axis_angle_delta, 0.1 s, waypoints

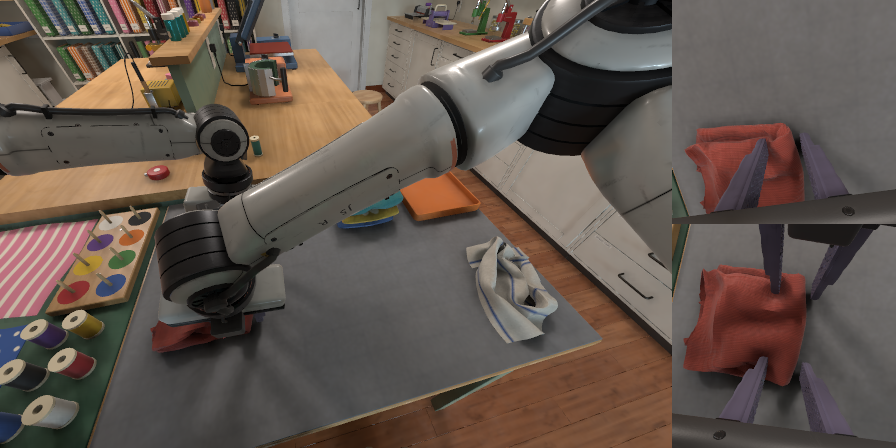R 332 157 849, 23 20 -95, 24 -96 -14, 43. L 443 184 848, -11 12 -99, 24 -96 -14, 43. Base. Head 0 46. Camera 151 0 1257, 70 0 -72, 0 -100 0

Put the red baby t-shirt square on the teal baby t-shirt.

right position: 0.0 0.0 -0.3; rotation: -0.65 -0.04 0.76 0.7
left position: 0.0 0.0 -0.2; rotation: -0.63 -0.51 -0.59 0.9
base: 0.0 0.0 0.0
head: 0.0 1.0
